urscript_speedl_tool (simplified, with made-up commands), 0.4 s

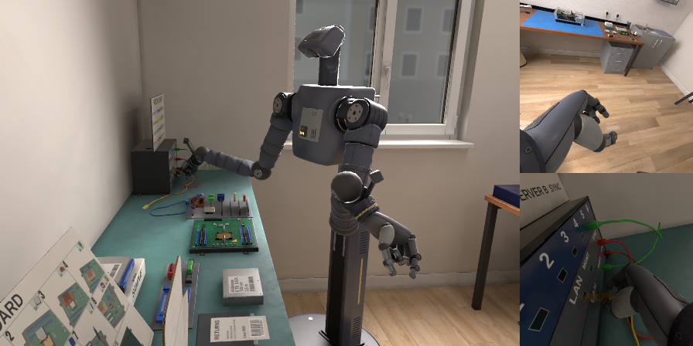R -417 515 1982, -76 65 1, 11 11 99, 0, tips 8 41 122, 16 61 126, 7 45 63, -10 43 56, -22 42 51. L 308 406 768, -2 70 -72, -97 -19 -16, 17, tips 15 -24 124, 15 -69 125, 6 -43 74, -9 -40 65, -22 -39 59. Base. Camera 577, 0 25 97, 100 -1 0

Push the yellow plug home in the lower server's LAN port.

right: speedl(in_tool([-0.012, 0.011, -0.014, 0.00, 0.00, 0.00]), a=5)
right: rq_move(219)
right: set_thumb([-0.010, -0.114, 0.042])
right: set_index([-0.018, 0.105, 0.042])
right: set_middle([0.000, -0.004, 0.020])
right: set_ring([0.001, -0.006, 0.021])
right: set_little([0.001, -0.004, 0.019])
left: speedl(in_tool([0.000, 0.000, 0.000, 0.00, 0.00, 0.00]), a=5)
left: rq_move(210)
left: set_thumb([0.000, 0.000, 0.000])
left: set_index([0.000, 0.000, 0.000])
left: set_middle([0.000, 0.000, 0.000])
left: set_ring([0.000, 0.000, 0.000])
left: set_little([0.000, 0.000, 0.000])
set_base([0.001, 0.000, 0.007])
